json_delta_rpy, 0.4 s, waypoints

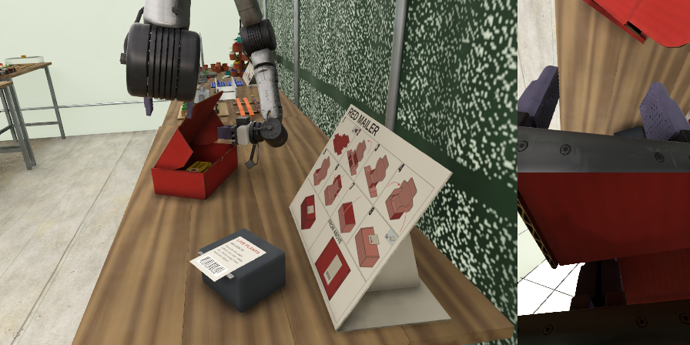R 56 -199 923, 94 -35 -5, 35 94 3, 2. L 153 63 1063, 13 -18 -97, -99 -6 -12, 84. Base. Camera -61 984 1277, 1 -92 -39, -100 1 -4

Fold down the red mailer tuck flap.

{"right": {"position": {"x": -0.1, "y": -0.7, "z": 0.3}, "rotation": {"roll": 0.1, "pitch": -0.5, "yaw": 0.1}, "grip": 0.00}, "left": {"position": {"x": -4.3, "y": -94.3, "z": 12.3}, "rotation": {"roll": 10.6, "pitch": 7.4, "yaw": -20.3}}}
